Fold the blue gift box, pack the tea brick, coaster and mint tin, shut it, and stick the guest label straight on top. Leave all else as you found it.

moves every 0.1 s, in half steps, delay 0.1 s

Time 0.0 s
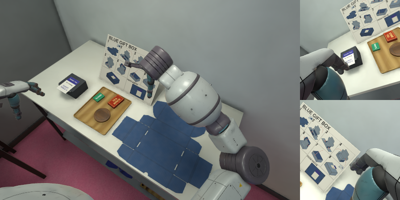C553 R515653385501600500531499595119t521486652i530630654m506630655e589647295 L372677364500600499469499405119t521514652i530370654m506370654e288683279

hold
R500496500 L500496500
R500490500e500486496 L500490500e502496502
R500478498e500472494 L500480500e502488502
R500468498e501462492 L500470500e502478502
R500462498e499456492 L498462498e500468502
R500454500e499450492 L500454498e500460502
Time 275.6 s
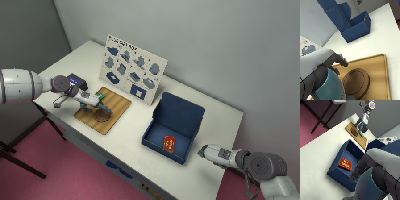C553 R577690311512597521414500550023t521528653i523589654m508554593e604633179 L438719383515599500401515500054t524476633i532358647m508446593e325616327

Li501494497
Li500496498
hold
L500508500
L500518500
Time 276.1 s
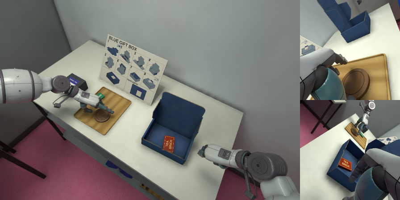C553 R577690311512597521414500550023t521528653i523589654m508554593e604633179 L438719383515599500401515500058t524476633i532350644m508446593e325616327

L500522500
L500520500
L500512500
L498506500
hold
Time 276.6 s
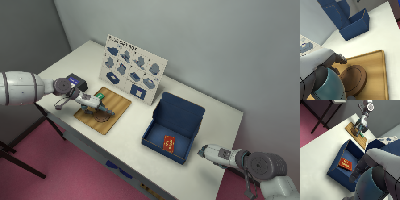C553 R577690311512597521414500550023t521528653i523589654m508554593e604633179 L438723383516599500401516500058t524476633i532349643m508446593e326618327

hold
L500500500
hold
L500502500
L500508500
L500512500
L500512500
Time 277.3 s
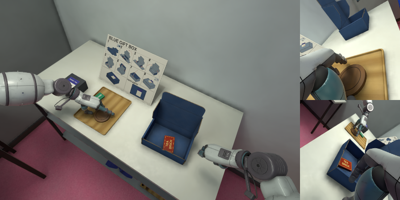C553 R577690311512597521414500550023t521528653i523589654m508554593e604633179 L438724383515599500401515500058t524476633i532349643m508446593e326618327

L500512500
L500500500
hold
hold
hold
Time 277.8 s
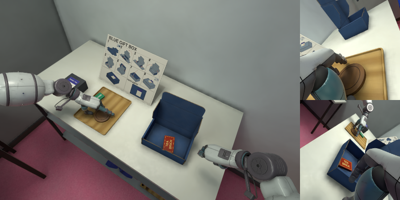C553 R577690311512597521414500550023t521528653i523589654m508554593e604633179 L438725383515599500401515500058t524476633i532349643m508446593e326619327

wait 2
Li498511506
Li498513507
Li498514507
Li499516506
Li499519506
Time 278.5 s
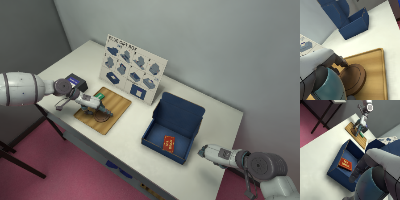C553 R577690311512597521414500550023t521528653i523589654m508554593e604633179 L438725383515599500401515500052t524476633i530361650m508446593e326619327

Li499519506
Li500515504
Li500513504
Li500517505
Li500511503
